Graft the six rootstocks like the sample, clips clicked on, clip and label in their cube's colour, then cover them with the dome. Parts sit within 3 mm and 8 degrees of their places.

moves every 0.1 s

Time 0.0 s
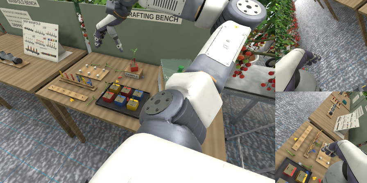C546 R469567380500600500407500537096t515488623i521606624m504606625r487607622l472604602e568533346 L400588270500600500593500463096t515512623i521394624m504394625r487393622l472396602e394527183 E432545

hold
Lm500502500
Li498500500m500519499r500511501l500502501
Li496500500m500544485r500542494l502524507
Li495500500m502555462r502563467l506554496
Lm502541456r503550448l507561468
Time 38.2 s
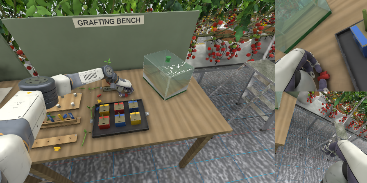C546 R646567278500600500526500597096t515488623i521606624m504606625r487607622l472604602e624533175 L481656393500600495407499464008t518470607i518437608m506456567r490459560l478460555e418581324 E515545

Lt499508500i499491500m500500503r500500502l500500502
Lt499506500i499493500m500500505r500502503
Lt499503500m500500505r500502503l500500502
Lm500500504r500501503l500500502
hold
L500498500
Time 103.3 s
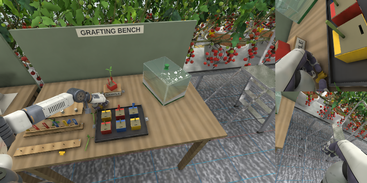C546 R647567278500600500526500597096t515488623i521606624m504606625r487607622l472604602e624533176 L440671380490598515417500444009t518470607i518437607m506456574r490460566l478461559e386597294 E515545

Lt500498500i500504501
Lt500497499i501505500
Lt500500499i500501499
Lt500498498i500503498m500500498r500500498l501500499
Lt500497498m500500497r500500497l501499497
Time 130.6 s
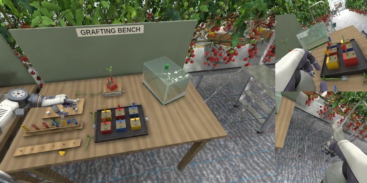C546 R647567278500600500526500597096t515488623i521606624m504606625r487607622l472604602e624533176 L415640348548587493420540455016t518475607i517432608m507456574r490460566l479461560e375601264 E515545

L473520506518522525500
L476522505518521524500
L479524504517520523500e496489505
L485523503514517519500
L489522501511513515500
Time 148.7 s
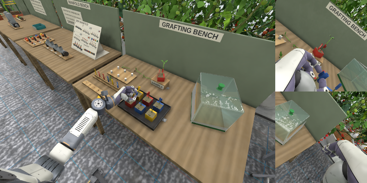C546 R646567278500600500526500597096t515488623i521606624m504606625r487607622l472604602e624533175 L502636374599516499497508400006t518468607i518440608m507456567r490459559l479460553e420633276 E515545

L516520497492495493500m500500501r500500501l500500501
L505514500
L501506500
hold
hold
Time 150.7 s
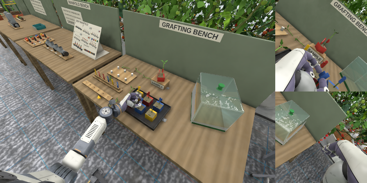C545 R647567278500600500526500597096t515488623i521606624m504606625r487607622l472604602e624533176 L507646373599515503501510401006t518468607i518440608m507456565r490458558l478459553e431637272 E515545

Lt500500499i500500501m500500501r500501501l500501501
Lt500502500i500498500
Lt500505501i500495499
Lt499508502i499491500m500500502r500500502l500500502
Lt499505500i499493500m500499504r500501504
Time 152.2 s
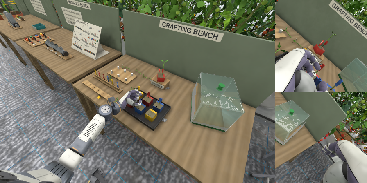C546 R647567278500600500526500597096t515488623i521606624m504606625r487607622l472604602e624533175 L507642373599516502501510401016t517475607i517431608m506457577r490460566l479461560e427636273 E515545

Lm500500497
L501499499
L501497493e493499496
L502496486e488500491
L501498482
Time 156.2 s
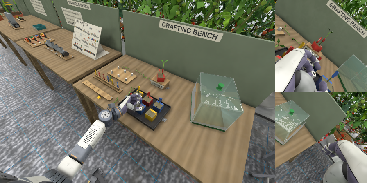C545 R647567278500600500526500597096t515488623i521606624m504606625r487607622l472604602e624533176 L508644367599515502501513401015t517474607i519432607m506457575r490460566l479461560e428638268 E515545

hold
L499508501i497499501
L499497501
L498491505e484493509
L498490513i498500501
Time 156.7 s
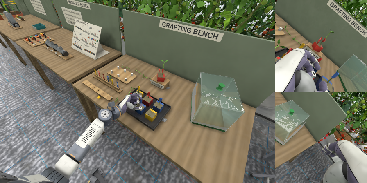C546 R647567278500600500526500597096t515488623i521606624m504606625r487607622l472604602e624533175 L508642367599516502501511401016t517474607i517431608m506457575r490460566l479461560e425637267 E515545

L498493518
L498500517i500501500
L499503512
L500503507
hold
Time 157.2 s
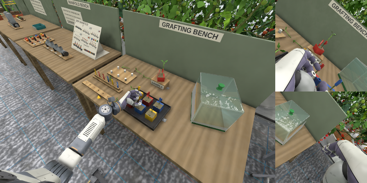C546 R646567278500600500526500597096t515488623i521606624m504606625r487607622l472604602e624533175 L507642373599516502500510401016t517475607i517431608m506457575r490460566l479461560e426636273 E515545

hold
hold
L499503499
L497507500
L497510500500499500500
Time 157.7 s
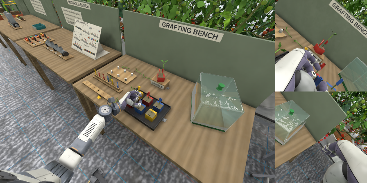C546 R647567278500600500526500597096t515488623i521606624m504606625r487607622l472604602e624533176 L506643373599516502501511401016t517475607i517431608m506457574r490460566l479461560e427636273 E515545

L499511500
L499511500
L500507501
hold
hold
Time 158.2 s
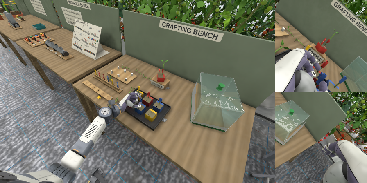C545 R647567278500600500526500597096t515488623i521606624m504606625r487607622l472604602e624533176 L506646373599516503502511401016t517475607i517431608m506457574r491460566l479461560e429637272 E515545

Lm501499500
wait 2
Lt500495500i501506500
Lm499500500
Li501506500
Li501506500
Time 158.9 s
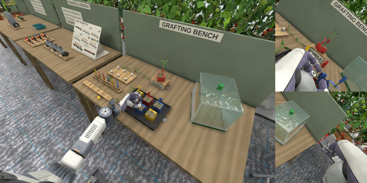C545 R647567278500600500526500597096t515488623i521606624m504606625r487607622l472604602e624533176 L506647373599516503502511401009t517470607i518437608m506456574r491460566l479461560e429637272 E515545

Lt500499500i500506500
Lt500498500i500506500
Lt500501499i500502499
Lt500497498i501504497m500500498r500500499l500500498
Lt501496498i501505497m500500497r500500497
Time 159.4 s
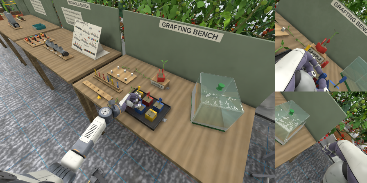C545 R647567278500600500526500597096t515488623i521606624m504606625r487607622l472604602e624533176 L506647373599516503502510401004t517469606i519443608m506457573r491460565l479461559e429637272 E515545

Lm500500497l501500497
Li500502500m500500497r500500497
Lm500500497r500500497l501500497
L500499501m500500497
L500498501t499498498i500501499m500500497r499500497l500500498
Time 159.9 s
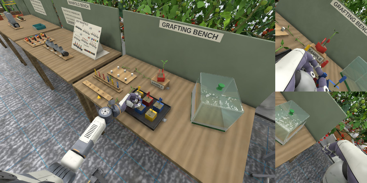C545 R647567278500600500526500597096t515488623i521606624m504606625r487607622l472604602e624533176 L506647373599516503501511401000t518467607i519446607m506457568r491460561l480461555e429637272 E515545

L500495501m500500497r499499498l500499498
L500493501m500499498
L500489502m500499498r500499499
L500486501r500499499l500499499
L500486501
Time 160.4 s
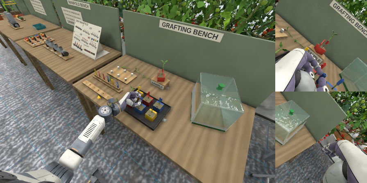C546 R647567278500600500526500597096t515488623i521606624m504606625r487607622l472604602e624533176 L506644373599516503502510401001t518466606i519446607m506456565r490459559l479460553e427636272 E515545

L500488500t500498499i501503499r500499499
L500492500t500499500i500502500m500500501r500499500
Lm500500502r500499501l500501501
Lm500500503r500500502
Lt500498500i501503499l500501502
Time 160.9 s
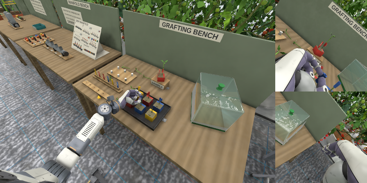C546 R647567278500600500526500597096t515488623i521606624m504606625r487607622l472604602e624533175 L506639373599516503501510401000t518466606i519446607m506456566r490458559l478460553e425635273 E515545

hold
Lt500499500
Lt500499499i499500500l500500499
Lt500501499i499498500m500500499
Lt500503500i499496500
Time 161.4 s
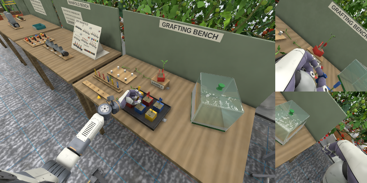C546 R647567278500600500526500597096t515488623i521606624m504606625r487607622l472604602e624533175 L506639373599516503501510401000t518466607i519446608m506456567r490459560l478460554e425635273 E515545

Lt500506501i499494500
Lt499509501i498487500m500501503r500500502l500500502
Lt500506500m500502504r500501504
Lt500503499i499492500m500501504r500501505
Lt500500499m500500505r500501503l501500502
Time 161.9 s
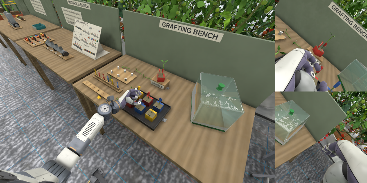C546 R647567278500600500526500597096t515488623i521606624m504606625r487607622l472604602e624533175 L506640373599516503501510401015t517475607i517433607m506457570r490459563l478460555e425635273 E515545

Lr500500502
Ll500500502
Ll500500502
Lr500500501
hold
Ll500501501
hold
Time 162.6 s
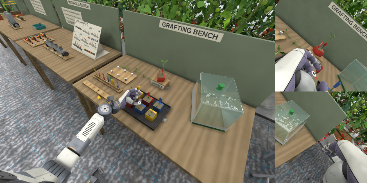C546 R647567278500600500526500597096t515488623i521606624m504606625r487607622l472604602e624533175 L506640373599516503501510401016t517475606i517431608m506457574r490460566l478461559e425635273 E515545

L500493500
L499482500
L496471503499505507500
L491466507498512519500
L484467512498518529500
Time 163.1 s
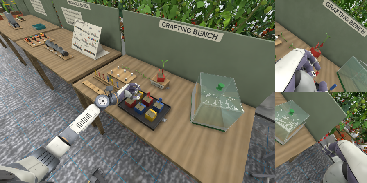C545 R646567278500600500526500597096t515488623i521606624m504606625r487607622l472604602e624533176 L505631374597526496494509401016t517475606i517431608m506457574r490460566l478461559e414628282 E515545

L478472515497520535500
L475476517497522538500
L473479517497523539500
L474481517497523538500
L474483516497523538500
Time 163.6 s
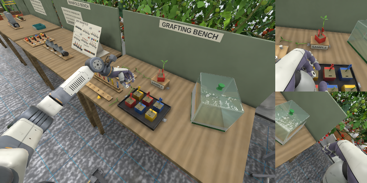C546 R647567278500600500526500597096t515488623i521606624m504606625r487607622l472604602e624533176 L491621381552577463456487411016t517475606i517431608m506457574r490460566l478461559e408602309 E515545

L476485516497522537500
L478487514497522537500
L482489512497521535500
L486491509497519531500
L490494507498515524500
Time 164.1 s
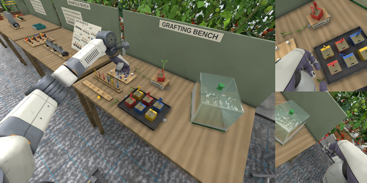C546 R646567278500600500526500597096t515488623i521606624m504606625r487607622l472604602e624533175 L479616386495587451446457428016t517475606i517431608m506457574r490460566l478461559e423581326 E515545

L493495505499511518500
L495498503499507512500
hold
L500500500
hold
hold
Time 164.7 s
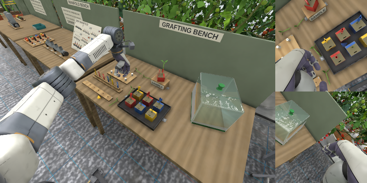C546 R647567278500600500526500597096t515488623i521606624m504606625r487607622l472604602e624533175 L476615387474584451447446435016t517475606i517431608m506457574r490460566l478461559e431576329 E515545

hold
hold
L500501500
hold
L500501500
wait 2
L504498498502506499500t498512503i498488503
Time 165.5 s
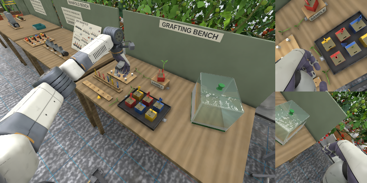C546 R647567278500600500526500597096t515488623i521606624m504606625r487607622l472604602e624533175 L477615387474584452447446435016t517475606i517431608m506457574r490460566l478461559e431576329 E515545

L509499495504514497500t498515511i498480515
L519511490506525495500t499522517i499468516
L526528486507533494500t500528512i500475509
L532545483509539493500t502522505i501487501
L533553483509539492500t499512500i500496500e500528491
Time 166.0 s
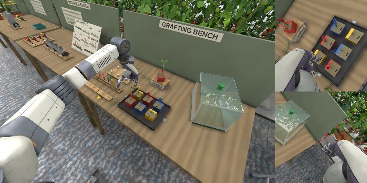C546 R647567278500600500526500597096t515488623i521606624m504606625r487607622l472604602e624533176 L485624384465590473420456458067t516508624i515396624m506457574r490460566l478461559e430583327 E515545

L527553485508534493500t499504499
L519547489506527494500
L511538493504517496500
L505529497502509498500
L502516499
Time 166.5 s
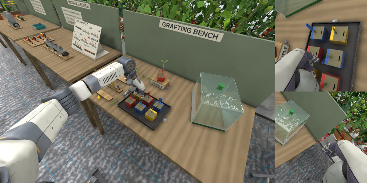C546 R647567278500600500526500597096t515488623i521606624m504606625r487607622l472604602e624533175 L494645380466594496407466490072t515513623i515396624m506457574r490460566l478461559e431592324 E515545

L500506500
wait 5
L500499500
hold
hold
hold
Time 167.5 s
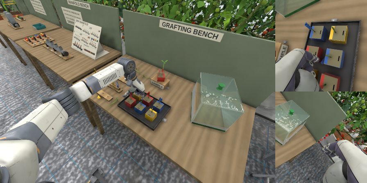C546 R647567278500600500526500597096t515488623i521606624m504606625r487607622l472604602e624533175 L494646379466594496406466490071t515513623i515396624m506457574r490460566l478461559e432593324 E515545

L499507501
L499513501
L500519501
L500520500
L500520500501500500500
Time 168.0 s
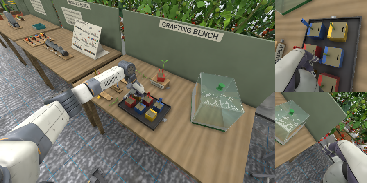C546 R647567278500600500526500597096t515488623i521606624m504606625r487607622l472604602e624533175 L494651380466594496406466490071t515513623i515396624m506457574r490460566l478461559e433595323 E515545

L500516500
L500511500
L501508499
L502505498
L505503496
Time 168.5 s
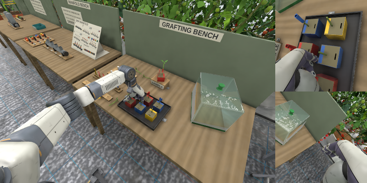C546 R647567278500600500526500597096t515488623i521606624m504606625r487607622l472604602e624533176 L494657380466594497406466490072t515513623i515396624m506457574r490460566l478461559e434597322 E515545

L508501493
L511501490
L513501489i501498499
L513501489i501497499
L513501489
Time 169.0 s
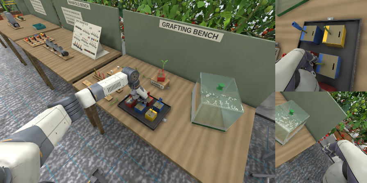C546 R647567278500600500526500597096t515488623i521606624m504606625r487607622l472604602e624533175 L499657376467594497406467490071t515513623i514397624m506457574r490460566l478461559e434599321 E515545

L514501488i502496499
L514501488
L514501488
L514501489i501498499
L514501489
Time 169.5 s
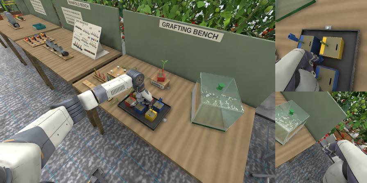C546 R647567278500600500526500597096t515488623i521606624m504606625r487607622l472604602e624533176 L506657370467594497406467490073t515513623i516394623m506457574r490460566l478461559e437600321 E515545

L514501489
L514501489i500497499e506499501
L515501488
L514501488
L514501488i500497499
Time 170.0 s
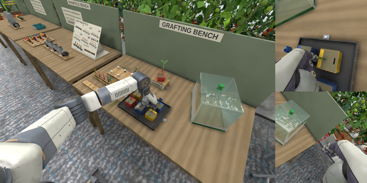C546 R647567278500600500526500597096t515488623i521606624m504606625r487607622l472604602e624533176 L512658366467594497406467490072t515513623i515394624m506457574r490460566l478461559e439601321 E515545

L514501489
L514501489
L513501490i501499500
L512501490i501500500
L510501492
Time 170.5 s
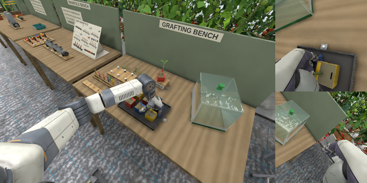C546 R647567278500600500526500597096t515488623i521606624m504606625r487607622l472604602e624533176 L519658360467594497406467490073t515513623i515393623m506457574r490460566l478461559e442602320 E515545

L508501493
L506500495i501500500
L503498498
L500494501i501500500
L498487502
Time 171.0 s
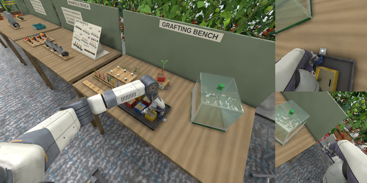C546 R647567278500600500526500597096t515488623i521606624m504606625r487607622l472604602e624533175 L521657358466594497406466490073t515513623i516393623m506457574r490460566l478461559e444602320 E515545

L499480502i499501500
L500475500
L500475500
L499482500
hold
